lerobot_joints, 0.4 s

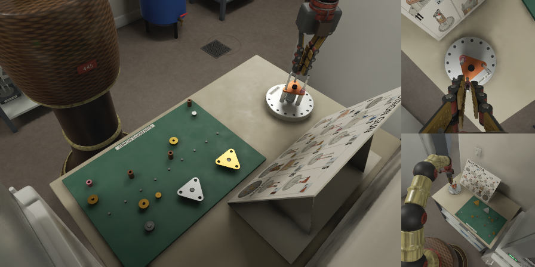R joints -37 52 22 54 0 52 74, 640 452 135, -1 -1 -100, -61 -79 1, 10. Torso joints 411. Base. Camera 935 -236 666, -45 44 -78, 68 73 2
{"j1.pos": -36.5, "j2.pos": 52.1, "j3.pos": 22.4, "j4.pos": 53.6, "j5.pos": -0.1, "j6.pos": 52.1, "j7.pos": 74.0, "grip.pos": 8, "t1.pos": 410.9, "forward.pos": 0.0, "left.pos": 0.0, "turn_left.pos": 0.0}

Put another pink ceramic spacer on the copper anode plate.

{"j1.pos": -36.5, "j2.pos": 54.7, "j3.pos": 23.0, "j4.pos": 52.5, "j5.pos": -0.2, "j6.pos": 49.8, "j7.pos": 74.1, "grip.pos": 0, "t1.pos": 410.9, "forward.pos": 0.2, "left.pos": 0.0, "turn_left.pos": 0.0}
